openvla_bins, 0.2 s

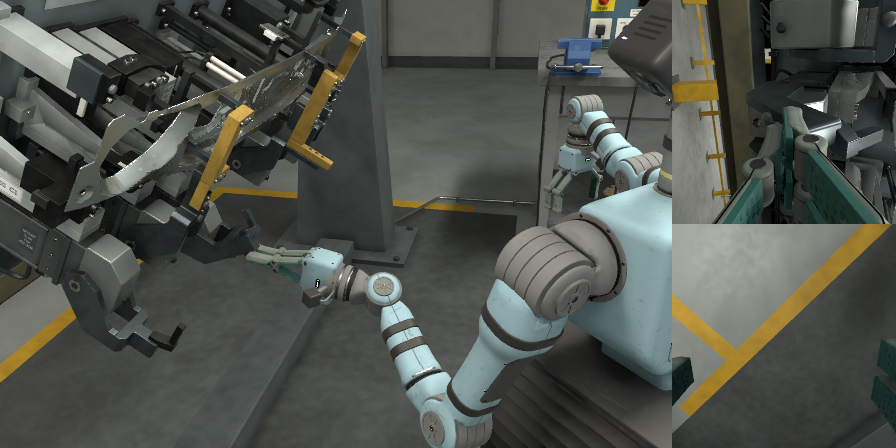R 569 -48 1485, 5 90 43, -88 24 -40, 120. L -137 58 1101, -94 -27 19, 15 -87 -48, 0. Camera 1373, -5 -90 -43

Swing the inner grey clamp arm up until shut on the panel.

128 128 128 128 128 128 255 129 123 126 126 128 128 0
